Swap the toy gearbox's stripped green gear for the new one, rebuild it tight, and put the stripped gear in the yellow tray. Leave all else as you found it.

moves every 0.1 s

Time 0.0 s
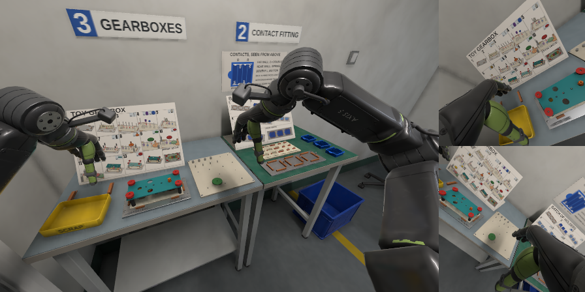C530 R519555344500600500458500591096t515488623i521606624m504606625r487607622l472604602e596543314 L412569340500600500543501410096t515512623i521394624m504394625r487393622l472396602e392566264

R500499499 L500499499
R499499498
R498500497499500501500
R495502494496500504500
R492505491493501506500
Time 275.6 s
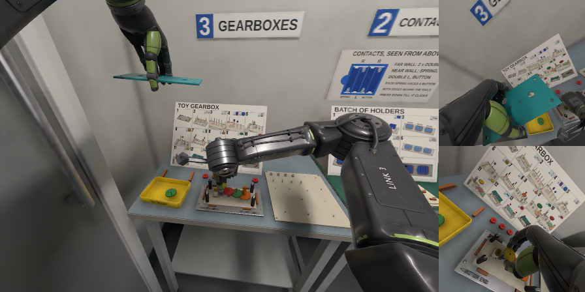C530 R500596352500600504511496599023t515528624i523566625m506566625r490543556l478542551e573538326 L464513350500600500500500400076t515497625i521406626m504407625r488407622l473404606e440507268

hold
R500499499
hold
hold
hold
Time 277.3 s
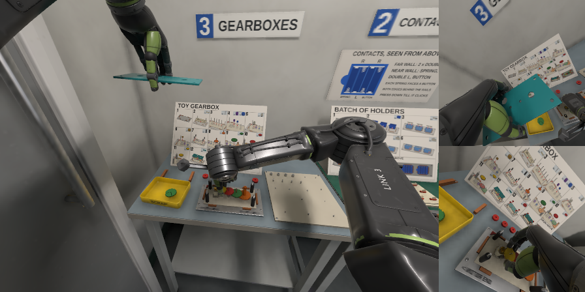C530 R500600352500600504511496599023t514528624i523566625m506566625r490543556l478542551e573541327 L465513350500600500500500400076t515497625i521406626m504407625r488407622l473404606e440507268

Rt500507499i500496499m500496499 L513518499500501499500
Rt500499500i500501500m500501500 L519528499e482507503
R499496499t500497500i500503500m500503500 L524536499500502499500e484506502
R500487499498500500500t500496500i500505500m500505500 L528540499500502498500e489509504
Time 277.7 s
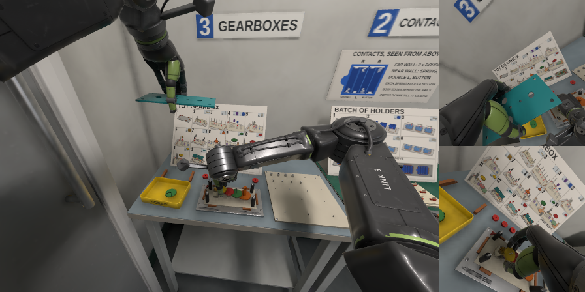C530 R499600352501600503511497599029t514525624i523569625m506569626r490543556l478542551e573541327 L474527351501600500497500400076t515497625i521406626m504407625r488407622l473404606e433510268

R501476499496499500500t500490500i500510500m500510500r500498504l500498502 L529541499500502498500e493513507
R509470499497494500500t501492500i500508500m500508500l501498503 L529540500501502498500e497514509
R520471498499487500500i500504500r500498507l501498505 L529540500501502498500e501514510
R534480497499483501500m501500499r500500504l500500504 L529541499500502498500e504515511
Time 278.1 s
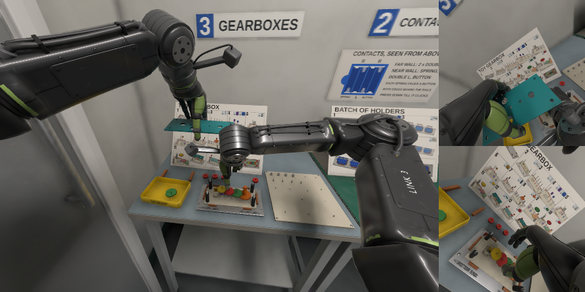C530 R506588352500600500497500600045t515517624i524577625m506578626r490541561l479539555e581538323 L488545351504600501494501400076t515497625i521406626m504407625r488407622l473404606e432515272

R544490496499482501500r500500504l500500502 L530541499500502498500i501510501r499502500l499498499
R550496496499483500500l500500502 L529541500500502499500i501509501r499501500l499501501
R551498496499483500500r500500502 L529541500500503499500
R551499495499482500500r500500502l500500502 L525542500501502498500
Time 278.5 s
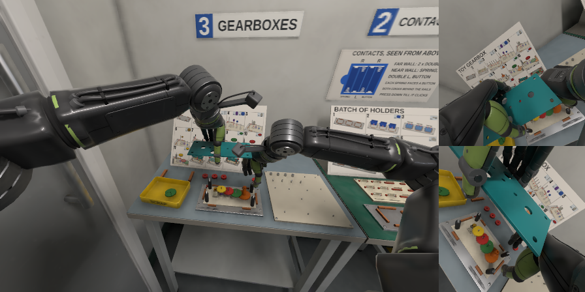C530 R528586351499600500472500596045t515517624i524577625m507576625r490541564l478539558e605548307 L500564352506600500490501400076t514497625i522406626m504407625r487407622l472404607e435523277

R552499495499482500500 L521543500501502498500r500502500l500498499
R551499496499483500500r500499501 L516542499
R549499496499484500500l501500501 L512540499i499509501l500497499e504530512
R539499497500487500500 L507537499e502533512
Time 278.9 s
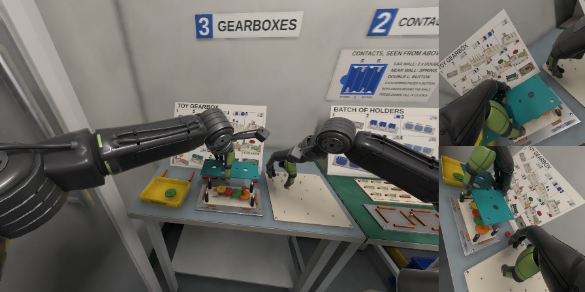C530 R550586350499600500450500586045t515517624i524577625m507576625r490540566l479539559e619561287 L507583352508600500489501401076t514497625i521405626m504407625r488407621l472401605e437533282

R527498498500490500500 L503533499
R513498498 L500525499l500501501e498520504
R503499499500498499500 L499518499e499520504
R499499499 L499514499e500516503
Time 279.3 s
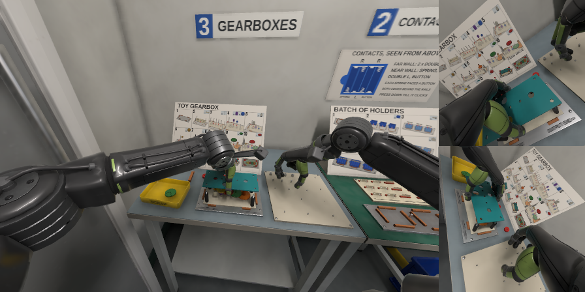C530 R555586350500600500444500583045t515517624i524577625m507576625r490540566l479539560e621564281 L508594352508600501489501401076t514497625i521405626m504407625r488407621l472403606e436544285

L499512499
L500507499r500502500l500498499
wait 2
Ll500498499
hold
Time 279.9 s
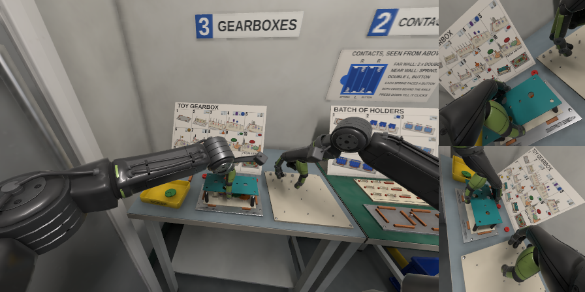C530 R555586350500600500444500583045t515517624i524577625m507576625r490540566l479539560e621564281 L508596352508600501489501401076t514497625i521405626m504407625r488407621l472399604e436546285

hold
hold
L498498500
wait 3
L500500498
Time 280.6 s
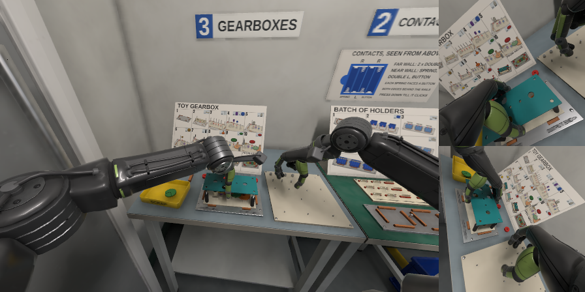C530 R555586350500600500444500583045t515517624i524577625m507576625r490540566l479539560e621564281 L508596352508600501489501401076t514497625i521405626m504407625r488407621l472399604e436546285

L500502498500500499500
L499503498
L499503499
L500502499
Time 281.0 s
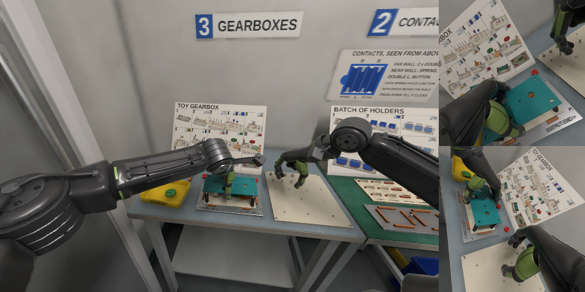C530 R555586350500600500444500583045t515517624i524577625m507576625r490540566l479539560e621564281 L508598352509600501489501401076t514497625i521405626m504407625r488407621l472399604e435547285

L500501499
L499501499
L499501499
L499501499
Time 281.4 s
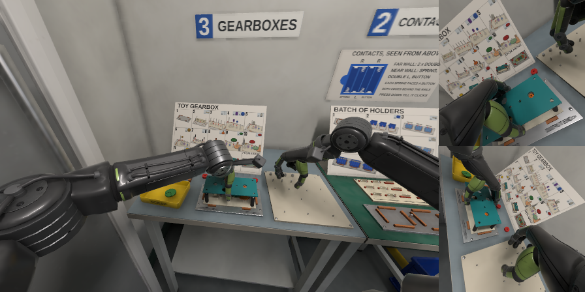C530 R555586350500600500444500583045t515517624i524577625m507576625r490540566l479539560e621564281 L508599352508600501489501401076t514497625i521405626m504407625r488407621l472399604e435548286

L500501499
L500502499e501509501
L500502499e501510501
L499503499e501508501
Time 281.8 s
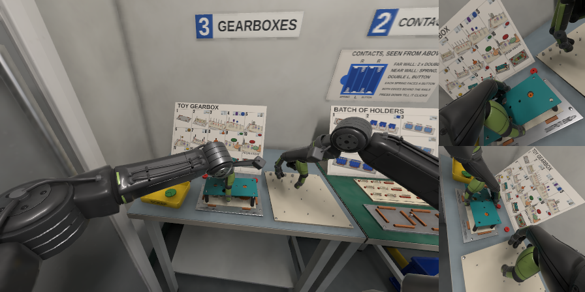C530 R555586350500600500444500583045t515517624i524577625m507576625r490540566l479539560e621564281 L508600352509600500489501401076t514497625i521405626m504407625r487407621l472399604e435550286

Re499503501 L500503499
L500503499
L500503498
L500499499
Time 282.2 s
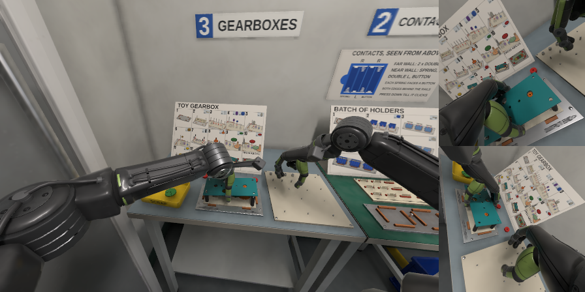C530 R556586350500600500444500583045t515517624i524577625m507576625r490540566l479539560e621565282 L508600352509600501489502401076t514497625i521405626m504407625r487407621l472399604e435552286

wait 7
L499499500
hold
L499499499
L498499499
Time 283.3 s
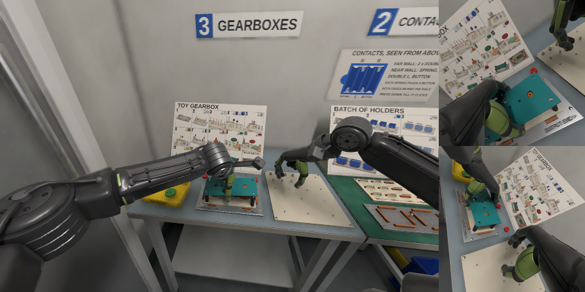C530 R556586350500600500444500583045t515517624i524577625m507576625r490540566l479539560e621565282 L508600352509600501489501401076t514497625i521405626m504407625r487407621l472399604e435551286

L498499498
hold
L500500498
L500499498
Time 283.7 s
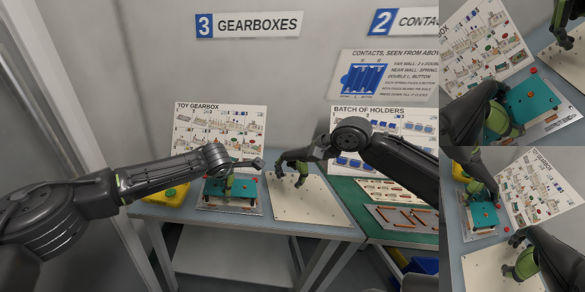C530 R555586350500600500444500583045t515517624i524577625m507576625r490540566l479539560e621565282 L508600352509600500489501401076t514497625i521405626m504407625r487407621l472399604e435552286

L501499498
Lt502487500l500499500
hold
L499499499
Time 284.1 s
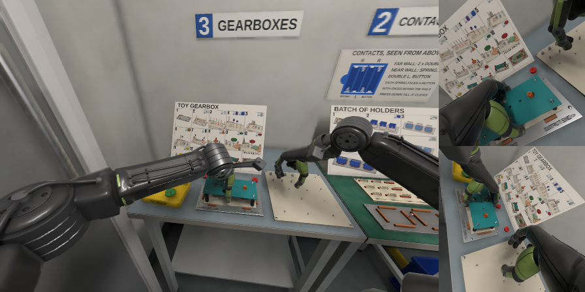C530 R555586350500600500444500583045t515517624i524577625m507576625r490540566l479539560e621565282 L508600352508600501489501401075t515496625i521405626m504407625r487407621l473399604e435552286

Ll500501501
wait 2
L500499499
L500500499l499499499
L500501499
L500501499t500488501l500497499
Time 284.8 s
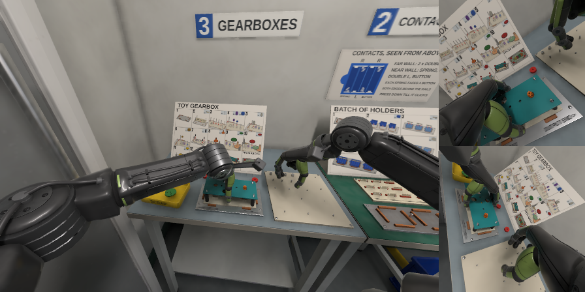C530 R555586350500600500444500583045t515517624i524577625m507576625r490540566l479539560e621565282 L508601352508600501489501401075t515496625i521405626m504407625r487407621l472400604e435552286

L500501499l500506503
L499501499
L499501499l500497499
L499501499i500511501r500503500l501501501
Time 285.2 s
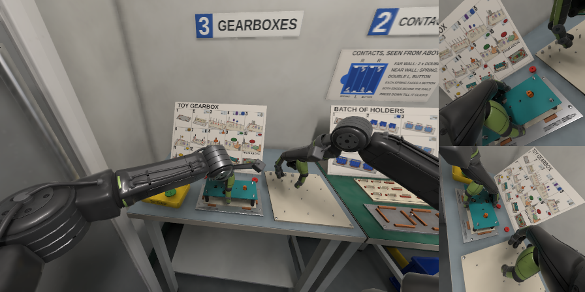C530 R555586350500600500444500583045t515517624i524577625m507576625r490540566l479539560e621565282 L508602352509600500489501401076t515497625i521405626m504407625r487407621l472403606e435552286

L499501499i500510501r500502500l500504502
L499501499l500498499
L500502498l500498499
L500503498
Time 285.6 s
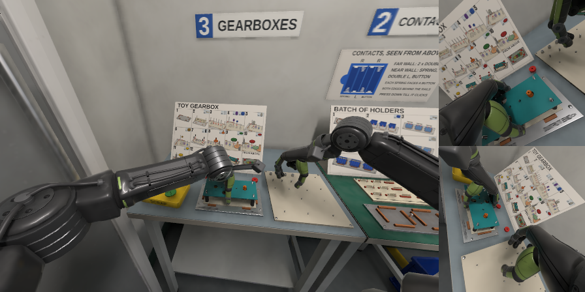C530 R555586350500600500444500583045t515517624i524577625m507576625r490540566l479539560e621565282 L508602352509600501489502401075t515497625i521406625m504407625r487408621l472401605e435553286

L499499499t501485500i500512501m500503500r500502500l500501501
hold
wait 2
Lr500503500l500498499
hold
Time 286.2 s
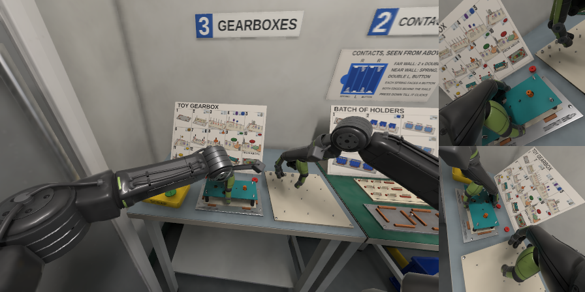C530 R555586350500600500444500583045t515517624i524577625m507576625r490540566l479539560e621565282 L508602352509600501489502401073t515496625i521406625m504410625r487408621l473401605e435553286

Rt500503500i500497500m500497500 Lt501487500i499510501r500502500
Rt500505500i500498500m500498500 L500499499t500495500i500504501r500501500l500501500
Rt500502500i500498500 Lt500501500i500499500m500499500r500499500
Rt500506499i500497500m500498500 Lt500503500i500497500m500497500r500497500l500499500
Rt500499500i500499500m500499500 Lt500504501i500496500m500495500r500495500l500496498
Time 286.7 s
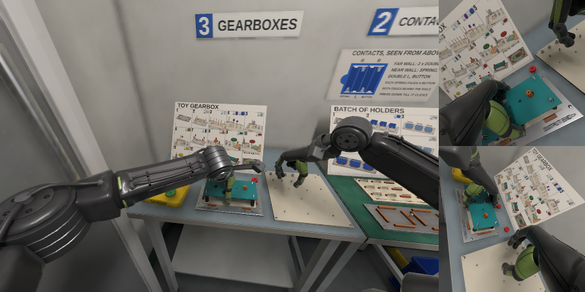C530 R555586350500600500444500583038t515521624i523574625m507574625r490540566l479539560e621565282 L508602352509600501489502401078t515499625i521404625m504409625r487407621l473401605e435553286

Rt500499500 Lt500512499i500491499m500485500r500488500l500496498
Lt500512498i500492499r500491500l499496498
Lr500493500
Lr500496500
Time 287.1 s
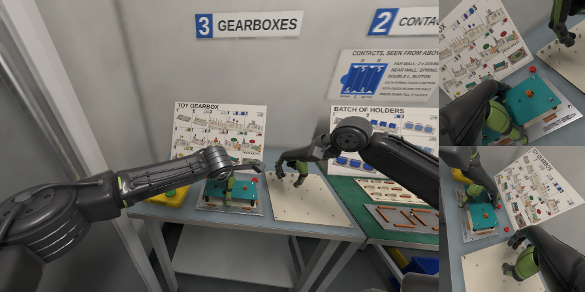C530 R555586350500600500444500583038t515520624i524573625m507573625r490540566l479539560e621565282 L508602352508600500489501401096t515510624i521394624m504395626r487396621l472396603e435553286

hold
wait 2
L499498499
L500492499500500503500
L500483499500500506500
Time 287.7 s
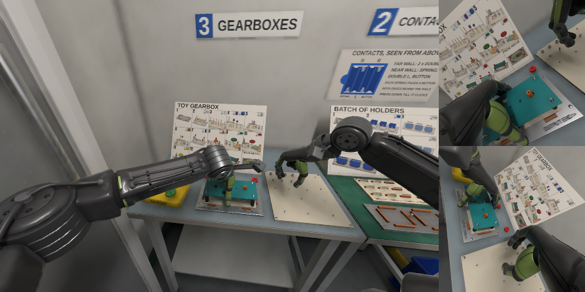C530 R555586350500600500444500583038t515520624i524573625m507573625r490540566l479539560e621565282 L508601352507600500489501401096t515512623i521394624m504394625r487393621l472396602e436552286

L501476498500499506500
L500471499500499504500
L499463499500498502500
L496455499500497501500e507474495
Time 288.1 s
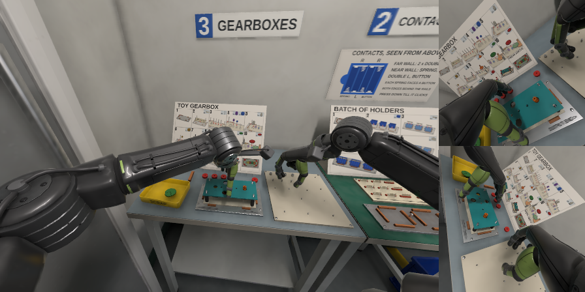C530 R555586350500600500444500583038t515520624i524573625m507573625r490540566l479539560e621565282 L508589352500600500491500400096t515512623i521394624m504394625r487393621l472396602e439544285

L493451498500497500500e505465492
L489450498500497500500e503466490
R498495501500501500500 L484451498500497500500e500469489
R496491504500503500500 L479454498500497500500e497470488
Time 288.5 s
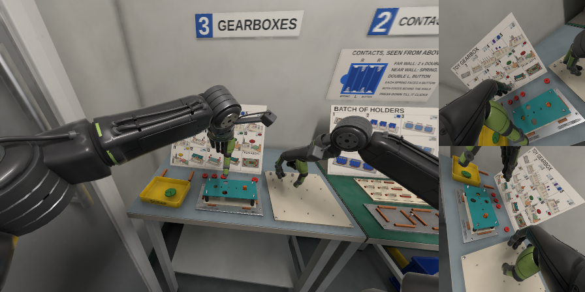C530 R555585350500600500444500583038t515520624i524573625m507573625r490540566l479539560e620564282 L503568351500600500496500400096t515512623i521394624m504394625r487393621l472396602e440530281

R492490508500505500500 L475455499500497500500e494474488
R488492512501506500500 L472458498500497500500e492477487
R483494520501509499500 L469459498500497500500e492476485
R477496527500513499500 L468459498500497500500e493479486
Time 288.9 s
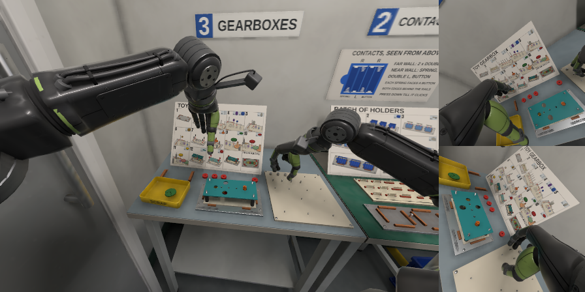C530 R552582354500600500451500587038t515520624i524573625m507573625r490540566l479539560e618559289 L493552351500600501500501400096t515512623i521394624m504394625r487393621l472396602e436519275

R472500532500516499500 L468459498500497500500e495484489
R470504535501517500500 L469460498500497500500e497487490
R474512531502517500500 L469459497500497500500e500487491
R481521523502516500500 L469459497500497500500e503488492
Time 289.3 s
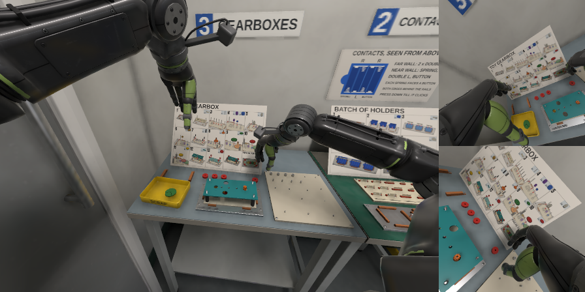C530 R538585370500600500475500597038t515520624i524574625m507573625r490540566l479539560e608550304 L478532350500600500505500400096t515512623i521394624m504394625r487393621l472396602e434512270

R488528514501515500500 L470461497500498500500e507489492
R494531507501513500500 L472462497500498500500
R497526502501509500500 L477469497500498500500
R499519500501505500500 L484478497500498500500
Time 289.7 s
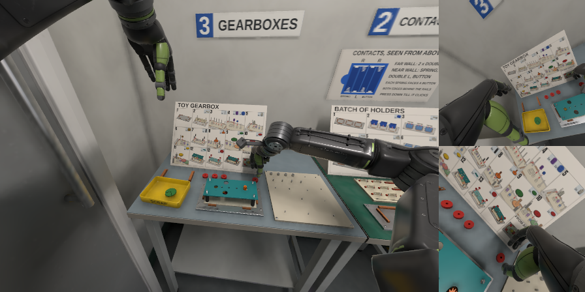C530 R535596375500600500492500600038t515520624i524574625m507573625r490540566l479539560e603550310 L467517350501600500508500400096t515512623i521394624m504394625r487393621l472396602e437508267

R500515499 L490488497
R500513498 L496495498
R500508498
hold
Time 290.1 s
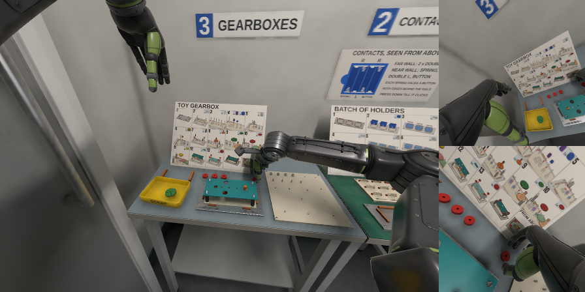C530 R535603375500600500495500600038t515520624i524574625m507573625r490540566l479539560e602552310 L464513349501600500509500400096t515512623i521394624m504394625r487393621l472396602e439507267

hold
hold
hold
R499501498
R499504497
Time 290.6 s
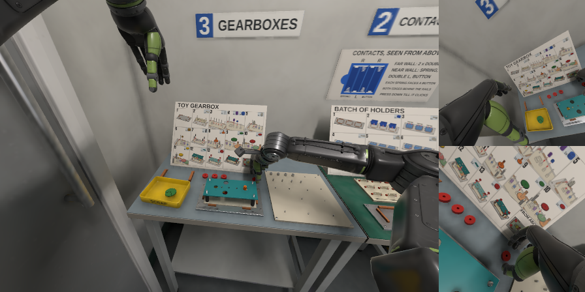C530 R535604375500600500495500600038t515520624i524574625m507573625r490540566l479539560e602552310 L464513350501600500509500400096t515512623i521394624m504394625r487393621l472396602e439507267

R499506497
R499505498
R499505499
R499505499
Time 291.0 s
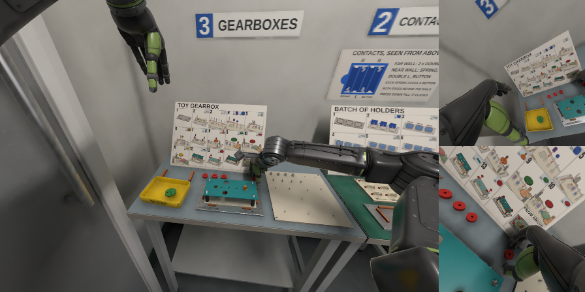C530 R534607374500600500495500600038t515520624i524574625m507573625r490540566l479539560e602553310 L464513350501600500509500400096t515512623i521394624m504394625r487393621l472396602e439507267

hold
hold
hold
Rt500511500i500489500m500489500
R500499499
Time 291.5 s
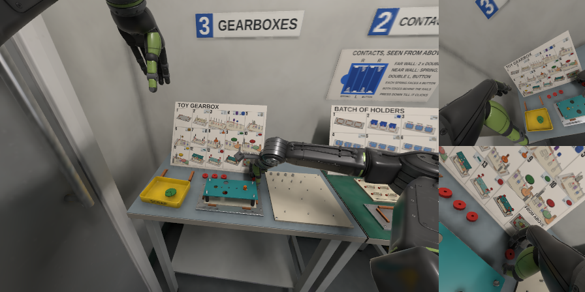C530 R534608374500600500495500600038t515520624i524573625m507573625r490540566l479539560e602553311 L464513350501600500509500400096t515512623i521394624m504394625r487393621l472396602e439507267

Rt500505500i500495500m500496500
Rt500506498i500497499m500498499r500500499l500500499
Rt501512497i499496499m499495498r500500497l500500497
Rt501512497i499495499
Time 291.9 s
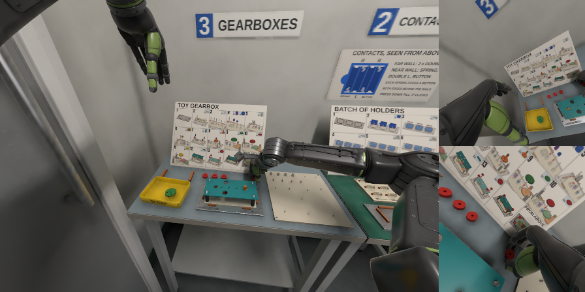C530 R534608374500600500495500600019t515531624i524564625m506565625r490540565l479539558e602553310 L464513350501600500509500400096t515512623i521394624m504394625r487393621l472396602e439507267

R500497499t501512497i499494498m500493498r500500497l501500497
R500496499t501512496i499493497r500500497l501501498
R499491499t501514496i499492498m500492497l501501498
R499485498r500500497l500500498
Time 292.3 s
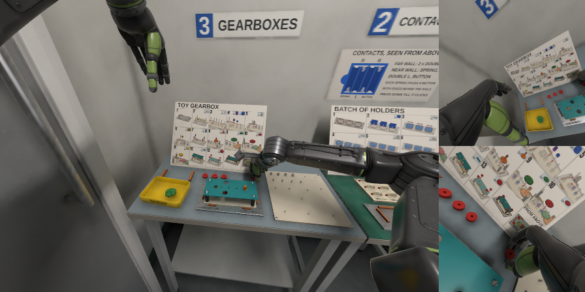C530 R535606374500600500495500600017t516531624i523563625m507564625r490540561l479540555e602553310 L464513350501600500509500400096t515512623i521394624m504394625r487393621l472396602e439507267

R499482498500498500500t501515495l500500498
R499483499500494500500i499492498r500501497l500500498
R499485499499486500500t501516495m500492497l500501498
R499486499499475500500i499491497m500491497r500501498
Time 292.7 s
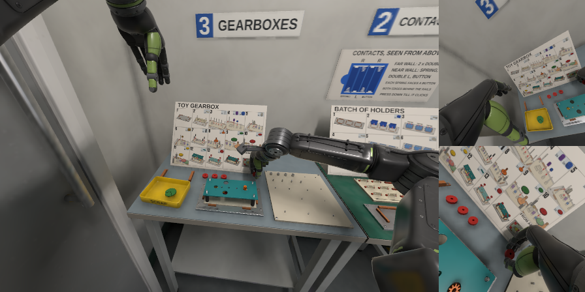C530 R534600374500600500485500599017t516532624i524563625m506564625r490541558l479540552e604552309 L464513350501600500509500400096t515512623i521394624m504394625r487393621l472396602e439507267

R499487498499465500500t501516495r499501498l500501499e511500488
R499487497499460501500t501518494l500501499
R498486496499458501500t501520493i498490497m499490496r500501499
R498487496500456501500r500502499
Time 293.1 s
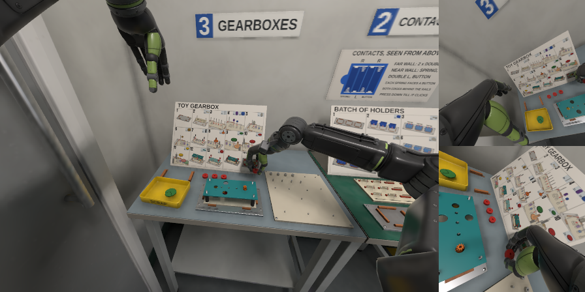C530 R534595374500600499440501580017t515532624i524563625m507564625r490542556l478542551e607552306 L464513350501600500509500400096t515512623i521394624m504394625r487393621l472396602e439507267

R497488495500455501500t502520493
R497488494499455501500
R497489492499455501500
R496489490499455501500e479493519
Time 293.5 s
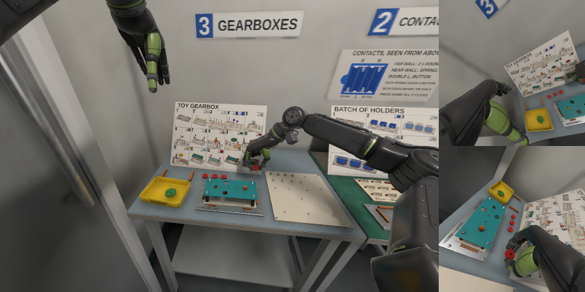C530 R533590371500600500402500518016t515532624i524563625m506564625r490543556l478542551e602552311 L464514350501600500509500400096t515512623i521394624m504394625r487393621l472396602e439507267

R495491488499455501500e476492520
R494492487500455501500e473493521
R494496486499455500500
R495498486499456500500
